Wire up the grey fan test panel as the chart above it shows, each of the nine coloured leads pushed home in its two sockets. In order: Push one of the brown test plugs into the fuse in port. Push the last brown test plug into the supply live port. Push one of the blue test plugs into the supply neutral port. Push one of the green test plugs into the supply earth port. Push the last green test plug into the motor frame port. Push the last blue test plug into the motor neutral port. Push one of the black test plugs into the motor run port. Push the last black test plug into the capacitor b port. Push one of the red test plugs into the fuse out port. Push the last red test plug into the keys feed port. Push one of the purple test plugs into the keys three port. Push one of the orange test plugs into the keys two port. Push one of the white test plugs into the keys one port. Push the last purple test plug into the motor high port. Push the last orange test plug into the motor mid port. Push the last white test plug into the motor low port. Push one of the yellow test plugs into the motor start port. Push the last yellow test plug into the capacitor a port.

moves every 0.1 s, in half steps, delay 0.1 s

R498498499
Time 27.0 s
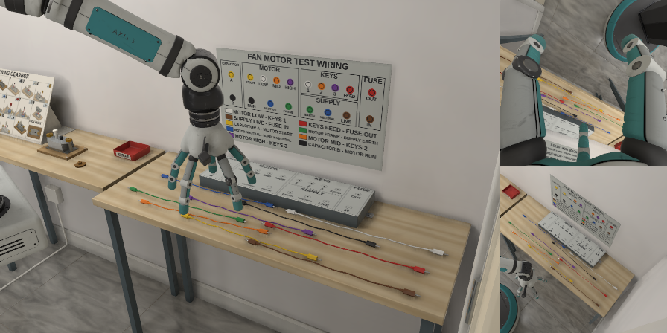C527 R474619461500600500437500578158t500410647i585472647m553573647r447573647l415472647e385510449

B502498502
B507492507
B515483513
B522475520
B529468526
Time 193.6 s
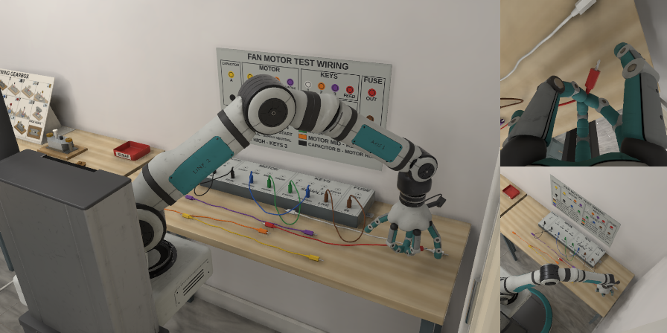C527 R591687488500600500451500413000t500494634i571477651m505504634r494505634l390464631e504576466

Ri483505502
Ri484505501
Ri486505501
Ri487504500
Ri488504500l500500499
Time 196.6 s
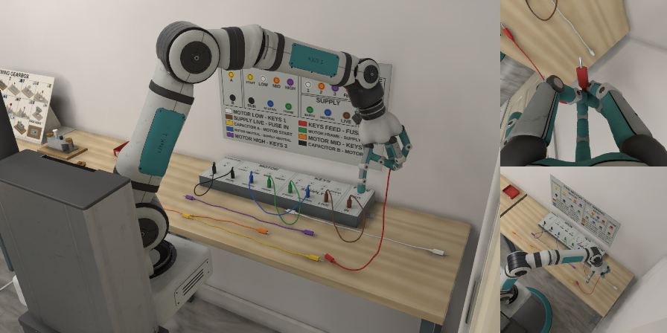C527 R581635506541591493578461452000t500496633i509497647m505504634r494505634l390464631e469548466

R489534584476460481500i493502496
R489534584474460482500i495501497
R489534584474460482500i496501498
R489536584472462481500i493502496
R490536583471464483500i490503494
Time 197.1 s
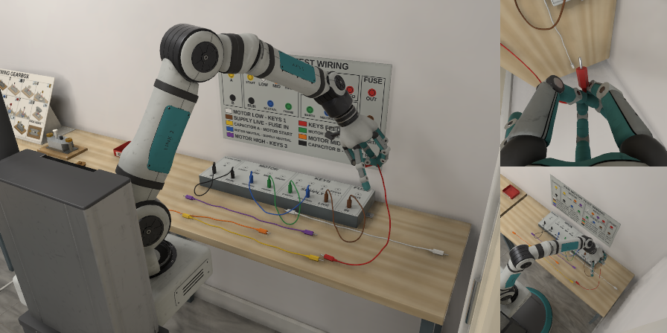C527 R579645529559580490580440495000t500496633i510497647m505504634r494505634l390464631e470552477

R494540583472468481500i486504492
R500548582473472479500
R507558582476478479500i492502495
R512568578480484479500i493502496
R515576563486488481500i495501497
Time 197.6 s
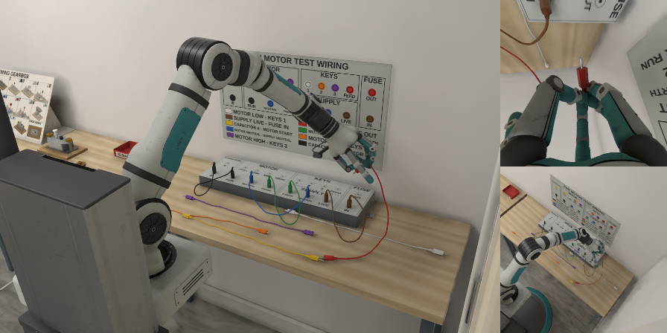C527 R580659552575565488566430529000t500496632i509498647m504505634r494505634l390464631e476564494

R517580546489492485500i496501498
R514566522494496491500
R511548505
R505522496
R502506497
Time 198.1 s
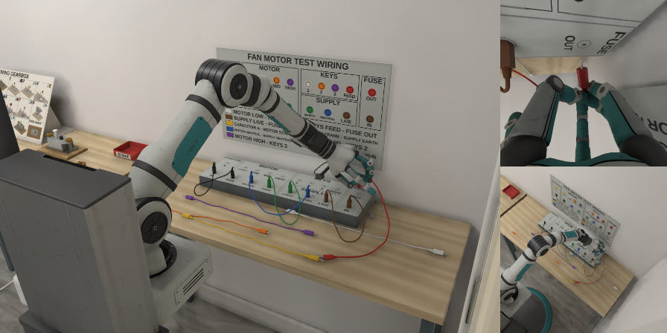C527 R584674559580559488559427535000t500496632i510497647m504505634r494505634l390464631e481576504

R499500497
hold
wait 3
R501498496
hold
hold
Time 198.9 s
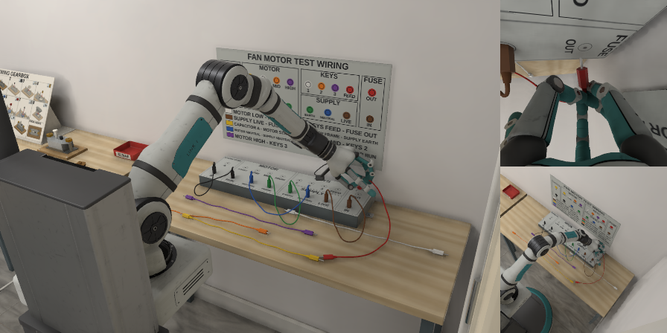C527 R584675558580559488559427535000t500496632i510497647m504505634r494505634l390464631e481576503

hold
Ri507497501
hold
hold
Ri506496500
Ri506496500
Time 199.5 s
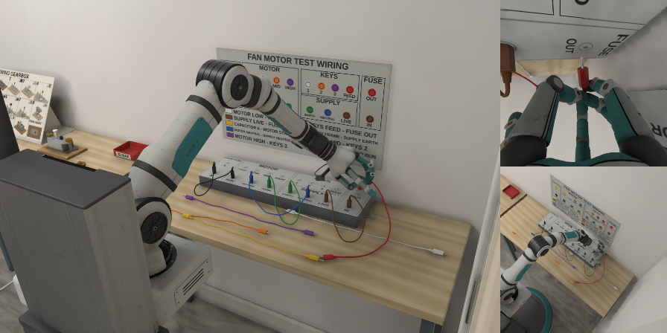C527 R584675558580559488559427535000t500496632i516495648m504504634r494505634l390464631e481576503

Ri506496500
Ri507498500
Ri507499499
Ri507499499
hold
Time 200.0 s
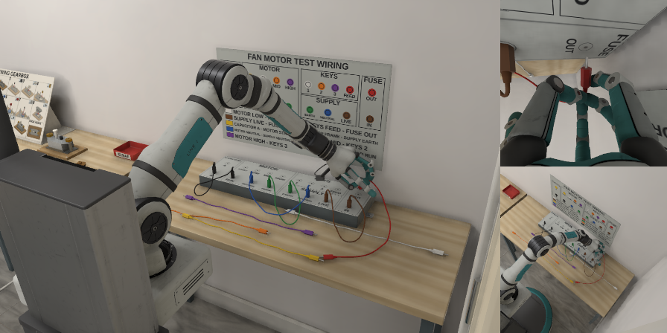C527 R584675558580559488559427535000t500496633i525491647m504505634r494505634l390464631e481576503

hold
hold
hold
R497504498
R494512498
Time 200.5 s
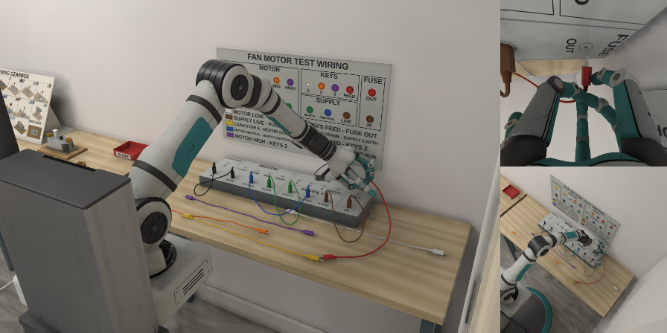C527 R584675558580559488559427535000t500494633i529490647m504504634r494505634l390464631e481576504

R496512499
R498508499
hold
R499502497
hold
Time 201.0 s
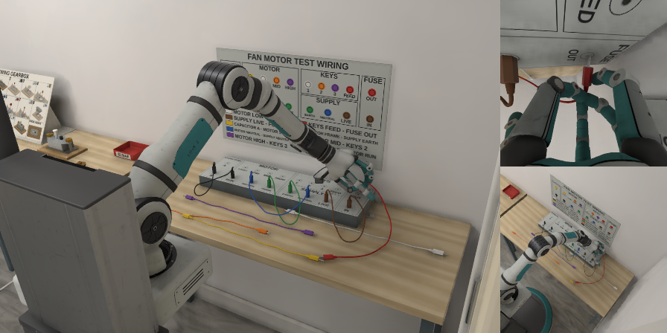C527 R583677558580559488559427535000t500495633i529490647m504504634r494505634l390464631e481577504

hold
hold
R497496498
R494492498
R497492498
